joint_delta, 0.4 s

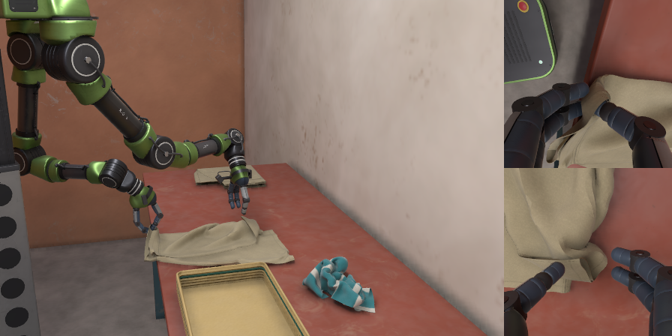R joints -16 34 57 -38 -106 -72, 637 -134 896, 0 0 -100, 14 99 0, 50, tips 0 -34 146, 12 33 147, -12 33 147. L joints -52 -18 111 -34 -54 -127, 345 -23 843, 15 -11 -98, 97 -19 17, 0, tips 0 5 142, 12 -8 145, -12 -8 145. Torso joints 698. Base. Camera -295 -1588 1539, 54 80 -28, 83 -56 0

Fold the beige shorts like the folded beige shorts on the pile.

R502480532484550415508t500496500i500504500m500504500 L500500500500499500501t500486492i500513494m500514494 B500500500
